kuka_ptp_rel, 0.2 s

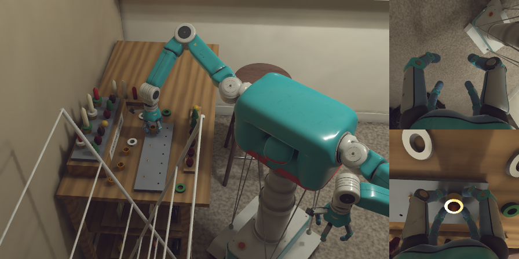R joints 66 123 -93 121 100 -56 -167, 258 -557 803, 1 1 -100, -100 7 -1, 43, tips 0 -28 123, 29 0 123, 0 28 123, -28 0 123. L joints 58 91 -26 135 -67 102 -27, 306 337 964, -1 1 -100, 0 -100 -1, 70, tips 0 42 123, 41 0 123, 0 -41 123, -42 0 123. Torso joints 332. Base. Camera 1119 493 2100, -53 -49 -70, -67 74 0

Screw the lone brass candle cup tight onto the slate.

R: PTP_REL {A1 -0.08, A2 0.04, A3 -0.02, A4 0.18, A5 -0.23, A6 0.10, A7 -0.18}
R: GRIP(43.4)
L: PTP_REL {A1 -0.06, A2 0.09, A3 0.05, A4 0.04, A5 0.03, A6 -0.06, A7 -0.04}
L: GRIP(70.3)
